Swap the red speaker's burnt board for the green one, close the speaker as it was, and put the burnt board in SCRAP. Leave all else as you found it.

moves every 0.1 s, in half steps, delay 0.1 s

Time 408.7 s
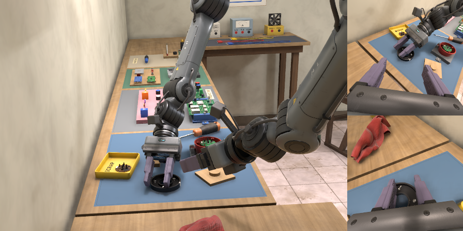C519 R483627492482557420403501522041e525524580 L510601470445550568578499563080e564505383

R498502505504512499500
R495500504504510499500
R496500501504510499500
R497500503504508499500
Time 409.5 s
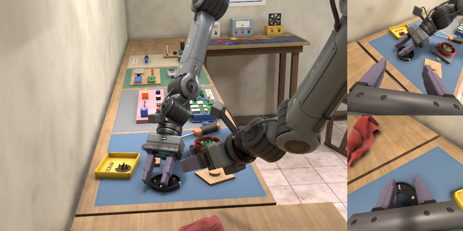C519 R482627493474561425406500533041e526523583 L510601471445550568578499563080e564505383

R502498499498500501500
R502494499496500501500
R503490501
R503488501498500501500
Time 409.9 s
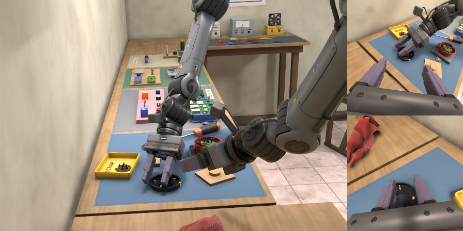C519 R482627493473559424406500533041e526523584 L510601470445550568578499563080e564505383

R500492500
R499496498498500501500
hold
hold
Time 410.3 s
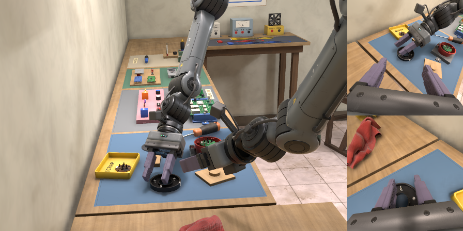C519 R482625493473559424406500533041e526523585 L510601470445550568578499563080e564505383

R507500497498502501473
R516500496496502501500
R517500495496502501500
R512500497496502501500
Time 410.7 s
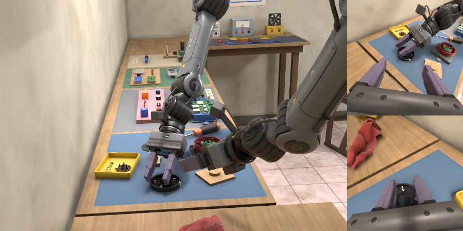C519 R485625492472557423406500535020e527524585 L510601471445550568578499563080e564505383

R506502498
hold
hold
hold
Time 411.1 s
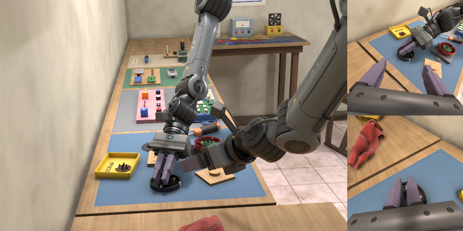C519 R486625492471556422406500535014e528525585 L510601471445550568578499563080e564505383

R500504500
R502508499500498500500
R502508499
R499506498
R500506500
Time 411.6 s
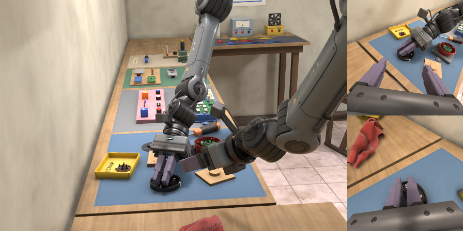C519 R486627492472556422406500534014e529525584 L510601471445550568578499563080e564505383

R500504500
hold
hold
R498500501500500500497
R500500500500500500496
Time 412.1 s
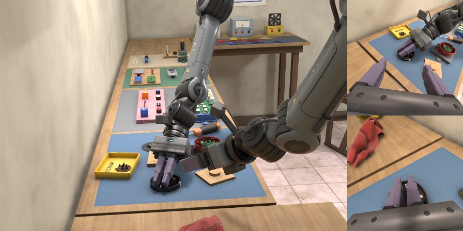C519 R486627492472556422406500534014e529526583 L510601471445550568578499563080e564505383

R500500500
hold
R500500500500500500497
hold
R500500500
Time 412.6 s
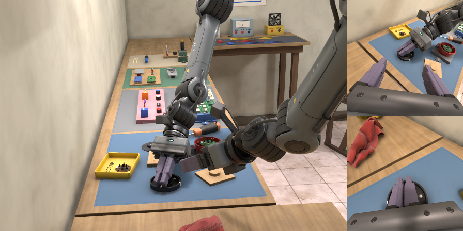C519 R486627492472556422406500534006e529526583 L510601471445550568578499563080e564505383

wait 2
R500494500500500500496
R500488500
R499474503
R500462500500500500508
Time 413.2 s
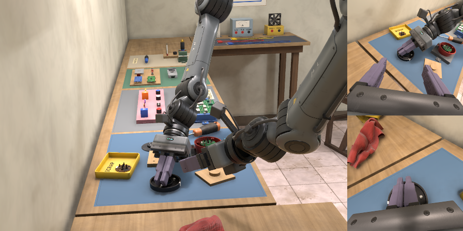C519 R486626492472556422406500534006e528524586 L510601470445550568578499563080e564505383

R500454500
R500456500
R500474500
R500490500
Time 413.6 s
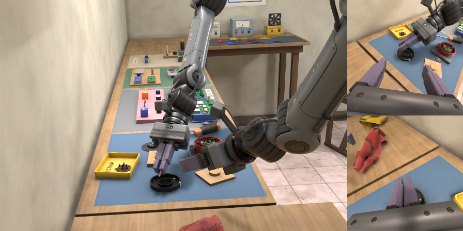C519 R486616492472556422406500534006e525520593 L510601471445549568578499563080e564505383

hold
hold
hold
hold
R498502501500520489500
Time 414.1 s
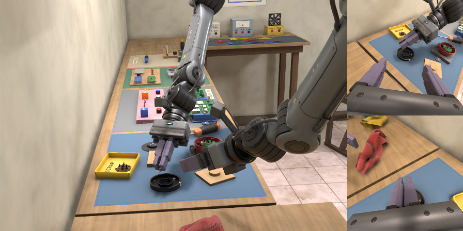C519 R486616492472556422406500534006e525520593 L510601471445550568578499563080e564505383

R496502501499540477500
R498502501498550473500
R499500503499554470500
R499500503498556468500
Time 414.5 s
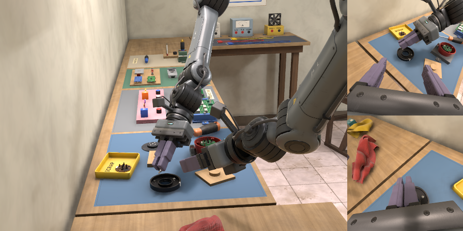C519 R485616492460561432421515560006e530524594 L510601471445550568578499563080e564505383

R497502503499556470500
R499502503499554470500
R501502504498554468500
R501502504498556468500
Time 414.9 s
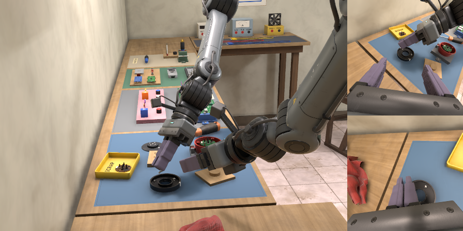C519 R485616493451572451458530586006e537528592 L510601470445550568578499563080e564505383

R501502504499556470500
R505502502499554470500
R506502504500554468500
R506502504500554468500
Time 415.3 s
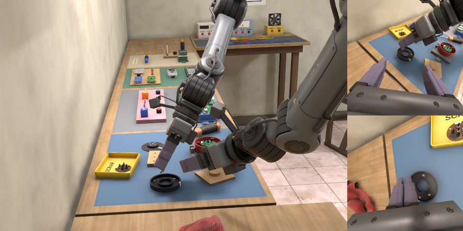C519 R486617494453583471505536593006e543533585 L510601471445550568578499563080e564505383

R505502502499556470500
R505502502499556470500
R507502502498554468500
R509500501498554468500
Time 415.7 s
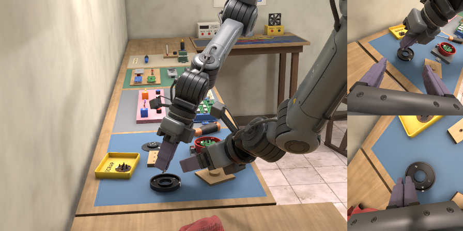C519 R487617495465593488551529581006e550536573 L510601470445550568578499563080e564505383

R509500501501556470500
R509500501501554470500
R508498499499554470500
R508498499500552472500
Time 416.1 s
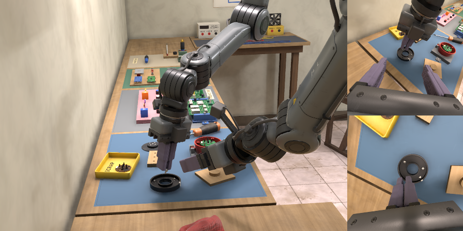C519 R489617495486599498584513552006e554537560 L510601470445550568578499563080e564505383

R507498497499544475500
R504500499499526486500
R503500501500510496500
R501500502
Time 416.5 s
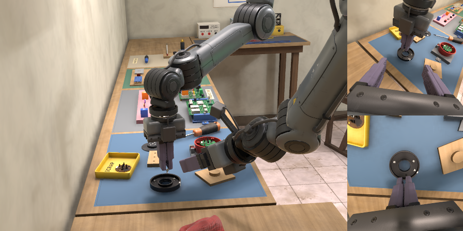C519 R491617494500600500596500528006e554535553 L510601470445550568578499563080e564505383

hold
R497502499500498500500
R500518500
R501534502500498500500
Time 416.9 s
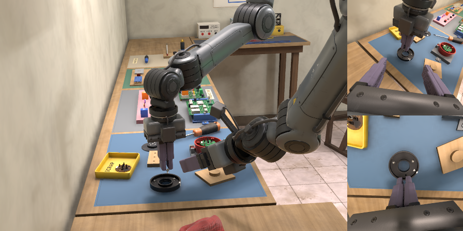C519 R490618494500600500596500528006e554535553 L510601471445550568578499563080e564505383

R501540502
R498536501500498500500e478494500
R498526501e480494504
R499516503e488496503
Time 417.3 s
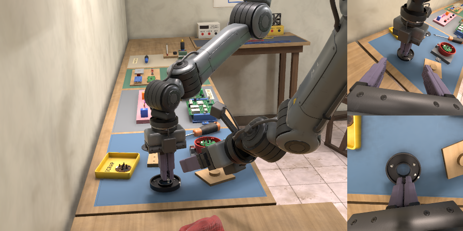C519 R490626495500600500596500529006e550534552 L510601470445550568578499563080e564505383

R502508499
hold
hold
hold
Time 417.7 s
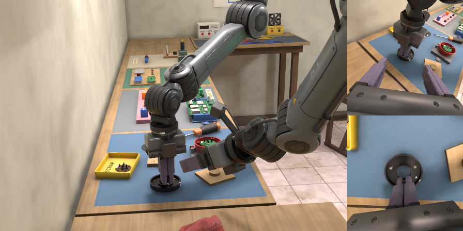C519 R491628495500600500596500529006e549534552 L510601471445550568578499563080e564505383

R500502500
R500504500
R498504501499500503500
hold
R501504502500500500500e491498504
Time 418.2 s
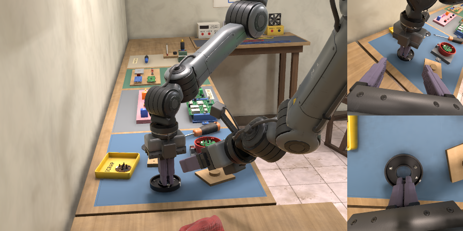C519 R490628495500600500596501529006e549534552 L510601470445550568578499563080e564505383

R500504500e488496503
hold
R500502500
hold
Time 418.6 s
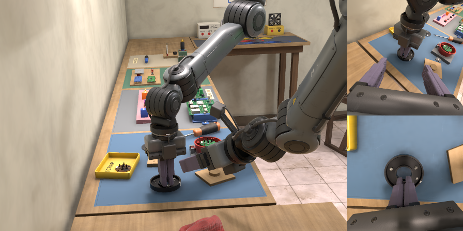C519 R491629495500600500596500529006e548533552 L510601471445550568578499563080e564505383

R500502500
hold
hold
hold
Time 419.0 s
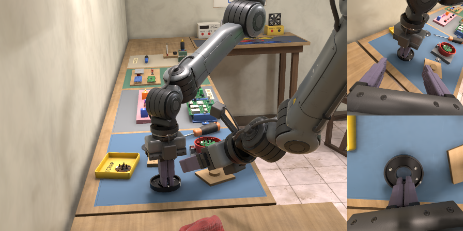C519 R491629495500600500596500529006e547533552 L510601471445550568578499563080e564505383

R500500500500500500510
R500500500500500500506
hold
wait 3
R500496500
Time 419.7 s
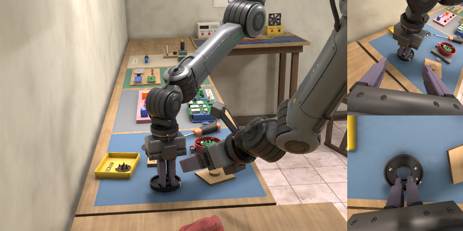C519 R491629495500600500596500529012e547533552 L510601471445550568578499563080e564505383

R500492500
R500482500
R501468502
R500458500
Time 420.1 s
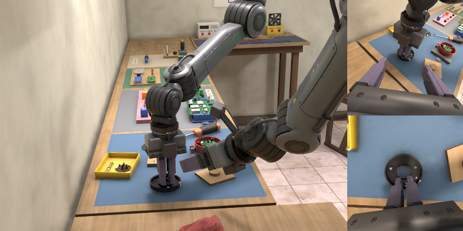C519 R490626495500600500596500529012e549534554 L510601470445550568578499563080e564505383

R500456500
R500464500
hold
hold
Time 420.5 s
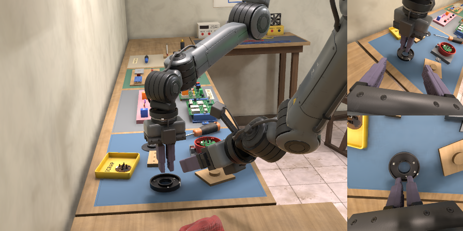C519 R491618495500600500596500529012e552535556 L510601470445550568578499563080e564505383

hold
hold
R501484508501492504540 L500500500500500500514
R504470520504480511540
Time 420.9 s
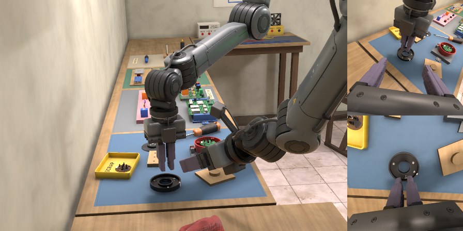C519 R491617496499600500595501531012e552536557 L510601470445550568578499563080e564505383

R507474540507466519540
R513486555510454526540
R515490561514448529536
R515488561514444531500
